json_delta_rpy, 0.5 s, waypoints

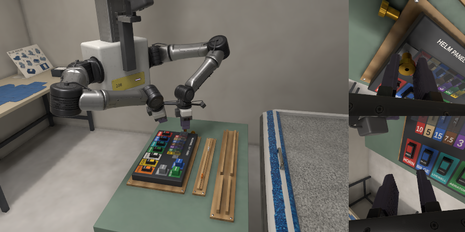R 378 -39 176, -27 53 -81, 72 -45 -53, 30. L 395 99 81, 1 1 -100, 82 -57 0, 23. Base. Camera 1184 -758 705, -64 63 -44, 71 70 -2

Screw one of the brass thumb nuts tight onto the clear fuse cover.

{"right": {"position": {"x": 0.0, "y": 0.2, "z": 0.2}}, "left": {"position": {"x": 0.0, "y": 0.0, "z": -4.0}, "rotation": {"roll": -0.6, "pitch": 0.1, "yaw": 0.0}, "grip": 0.18}, "base": {"forward": -0.2, "left": 0.0, "turn_left": 0.0}}
